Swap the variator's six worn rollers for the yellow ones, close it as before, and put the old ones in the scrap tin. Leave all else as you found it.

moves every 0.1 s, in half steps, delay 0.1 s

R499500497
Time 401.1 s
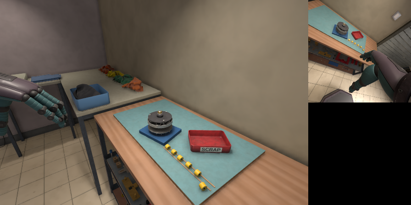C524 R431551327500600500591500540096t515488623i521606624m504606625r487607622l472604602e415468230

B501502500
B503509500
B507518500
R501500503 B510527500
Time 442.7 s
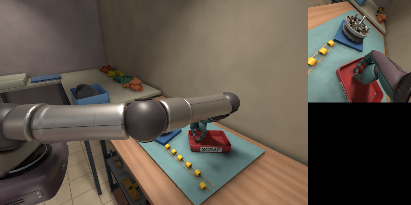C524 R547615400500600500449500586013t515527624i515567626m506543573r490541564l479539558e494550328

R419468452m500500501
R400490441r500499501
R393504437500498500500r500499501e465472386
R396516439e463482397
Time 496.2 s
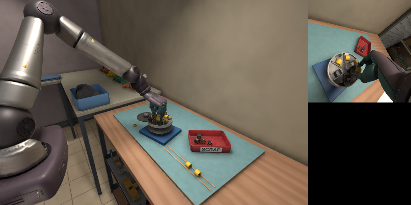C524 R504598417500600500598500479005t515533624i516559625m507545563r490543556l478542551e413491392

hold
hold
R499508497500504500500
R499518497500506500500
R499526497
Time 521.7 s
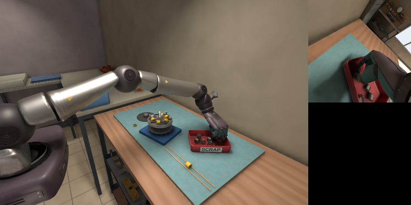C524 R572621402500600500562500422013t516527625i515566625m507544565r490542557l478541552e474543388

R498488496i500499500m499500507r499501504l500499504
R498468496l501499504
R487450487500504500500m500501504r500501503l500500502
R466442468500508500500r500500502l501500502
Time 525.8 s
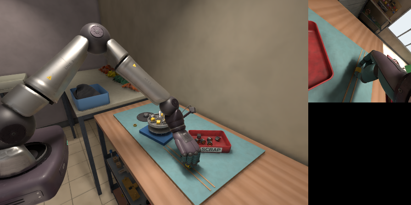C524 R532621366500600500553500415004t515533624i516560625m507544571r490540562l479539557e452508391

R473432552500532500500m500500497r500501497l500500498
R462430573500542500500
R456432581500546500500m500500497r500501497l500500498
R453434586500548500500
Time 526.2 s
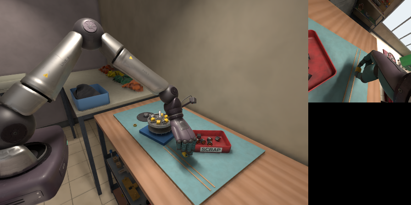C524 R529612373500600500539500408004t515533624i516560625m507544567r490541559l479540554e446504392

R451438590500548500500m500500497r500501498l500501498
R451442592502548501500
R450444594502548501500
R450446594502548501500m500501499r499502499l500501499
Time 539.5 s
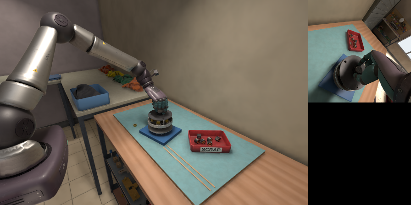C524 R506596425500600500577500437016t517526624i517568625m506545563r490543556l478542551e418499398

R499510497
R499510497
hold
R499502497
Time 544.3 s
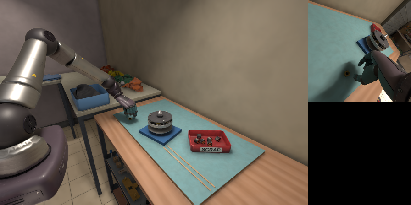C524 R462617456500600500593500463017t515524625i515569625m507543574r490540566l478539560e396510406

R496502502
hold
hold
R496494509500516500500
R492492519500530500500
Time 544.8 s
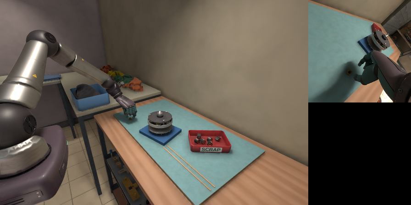C524 R461618457500600500593500463017t515524625i515569625m507543574r490540566l478539560e396511407

R491496528500542500500
R490500527500544500500
R492502519500532500500
hold
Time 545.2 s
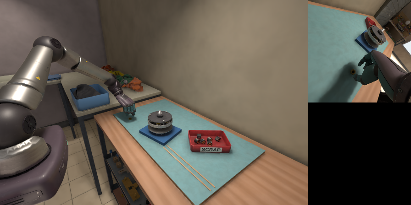C524 R460618461500600500582500443017t515524625i515569625m507543574r490540566l478539560e398516410

hold
R498498499
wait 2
R499510497
R499522497500502500500
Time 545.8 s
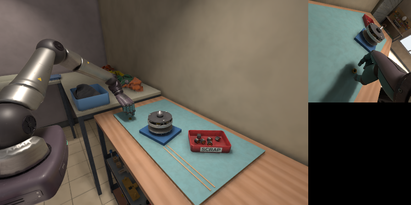C524 R460618462500600500579500439017t515524625i515569625m507543574r490540566l478539560e399519412

R499530497
R499530497
R498520499
hold
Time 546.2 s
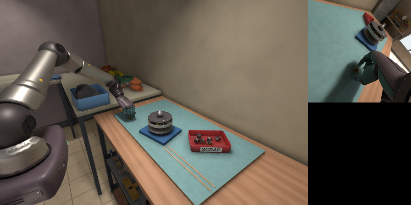C524 R460622462500600499579500439017t515524625i515569625m507543574r490540566l478539560e399522413

hold
R499500497t500506500i500495500
hold
Rt500506500
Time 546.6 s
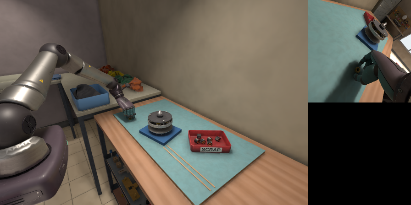C524 R460624462500600500579500439016t515525625i515569625m507543574r490540566l478539560e399523413

Rt500506500i500495500
Rt500506499i500495500
Rt500507499i500495500
Rt500507499i501495500
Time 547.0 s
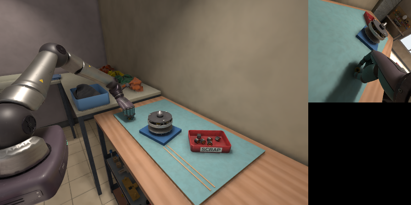C524 R460624462500600500579500439008t515530625i515562626m507543574r490540566l478539560e399522413

Rt500505499i501495499r500500499l501500499
Rt501511496i502490496m500500497r500500497l501500497
Rt502517494i503484494
R498496499t502518494i503483494m500500497r500500497
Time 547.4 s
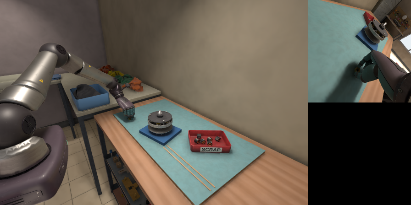C524 R460624462500600500579500439005t515532625i516561626m507543574r490540565l479539559e399522413

R499478497503498499500i502483494m500500497r500500497l501500497
R503456495503494499500m500500497
R523430479500484500500m500500497r500500497
R544414462500474500500m500500497r500500497l500500498
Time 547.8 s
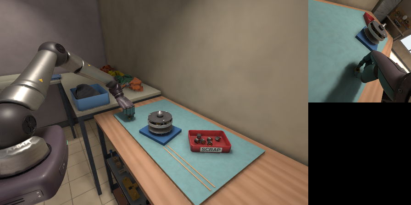C524 R460621462500600500580500439004t515533624i515560625m507544570r490540561l479539555e399520412

R565408445500464500500
R579408434500458500500m500500497r500501497l500500498
R586414427500456500500
R588418424500456500500m500500497l500501498
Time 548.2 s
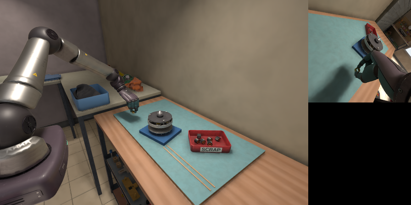C524 R469607455500600500589500454004t515533624i516560625m507544567r490540559l479539553e400506405

R592422422500456500500
R593426420501456498500m500501498r499501499
R597432418501456498500
R598440416499456497500r499501499l500501499
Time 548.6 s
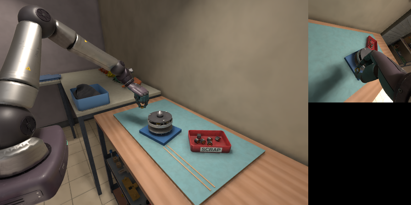C524 R484594443499600500598501478004t515533624i516560625m507544564r490541557l479540552e406492393

R597454418498456499500
R589472422500460500500
R568498440500466500500r500502499
R542520461501476498500
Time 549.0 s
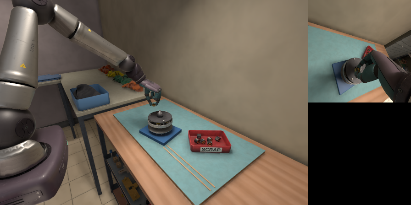C524 R500586430499600500600501503005t515533624i516560625m507545563r490542556l478541551e416483381

R519522482501484498500
hold
R501504496
hold
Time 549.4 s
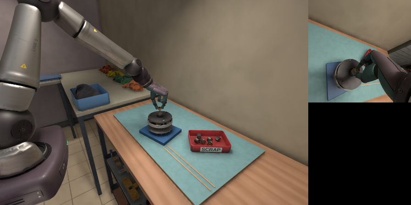C524 R506589425500600500599500514005t515533624i516560625m507545563r490543555l478541551e421483379

hold
hold
R499500497
R499504497
R499508497
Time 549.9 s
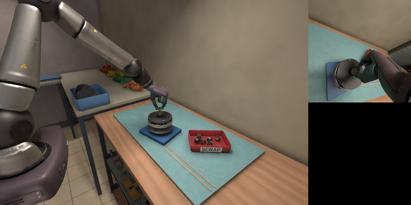C524 R506590425500600500599500515005t515533624i516560625m507545563r490543555l478541551e421483379

R499510497
R499510497
R499510497
R499508497
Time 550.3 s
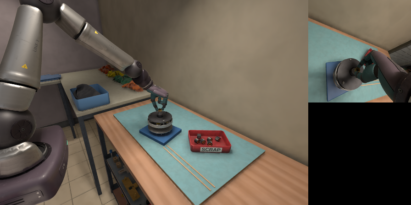C524 R506591425500600500599500515005t515533624i516560625m507545563r490543555l478541551e422483380

hold
hold
hold
R499498497500544500500
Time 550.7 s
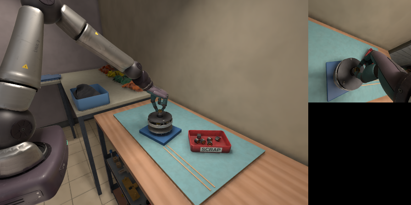C524 R506592425500600500599500515005t515533624i516560625m507545563r490543555l478541551e422484381

R499498497500588500500
R498498499500622500500e464568591
R498498499500634500500
R498498499500638500500
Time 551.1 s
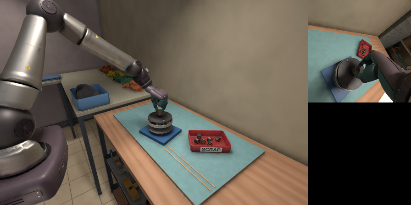C524 R506592425500600500595501468005t515532624i516560625m507545563r490543555l478541551e417490389

R498498499498638499500
R498498499498638499500
R497500498500630500500t502513496i502488496
R497498498499594502500t501504499i501496499
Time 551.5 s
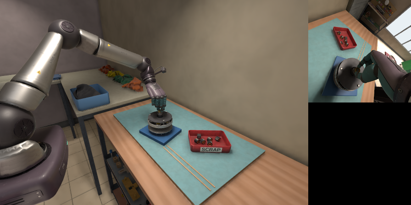C524 R506592425501600500545500411005t514532624i516560625m507545563r490543555l478541551e421504402

R497498498501552503500t501499500i500501500
Rt501496500i500503500
Rt500495500i499504500
R498500499500502500500t500492500i499508500m500500502r500498504l500499503
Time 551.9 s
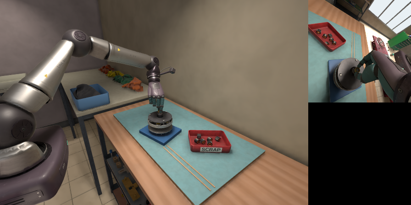C524 R505592425500600500515500401009t515530624i516562626m507545563r490543555l478541551e429512405

Rt500495500m500499507r500499503
Ri500504500m500499505r500498507l501498506
Rr500499503l501499503
Rm500499504r500497504
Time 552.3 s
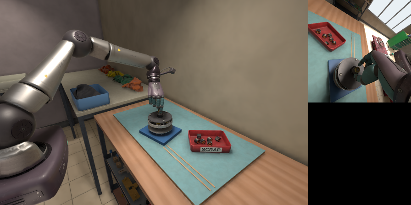C524 R505593425500600500514500401018t514524624i515570626m507544568r490541561l478540555e429512406

R499498497r500499503l500500502
Rr500499503
Rm499500502
Rr500500502l501500502
Rm500501502
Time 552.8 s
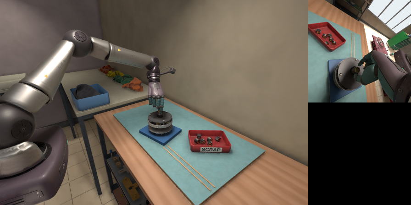C524 R505593425500600500514500401017t514524624i515570626m506542572r490539565l478539558e429512406

Rr500501501
Rm500501501
R507500490500492500500
R521502478500478500500
R530502469500464500500
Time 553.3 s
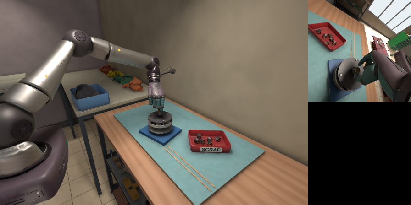C524 R506593425500600500516500401018t514524624i515570626m506543574r490540566l479539559e429512406

R531500468500458500500
R521500468500454500500
R511500469500454500500t500505500
R496500473500452500500t498506499
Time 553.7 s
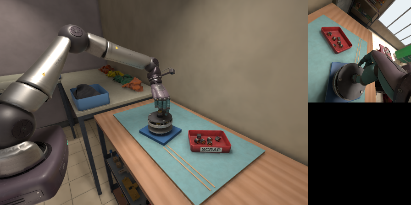C524 R511593420500600500539500408022t517520625i515570626m506543574r490540566l479539559e427508403

R485498478500452500500t496506499
R477500492500452500500t493504499
R475500505500452500500t494499500
R478500519500452500500t495497500
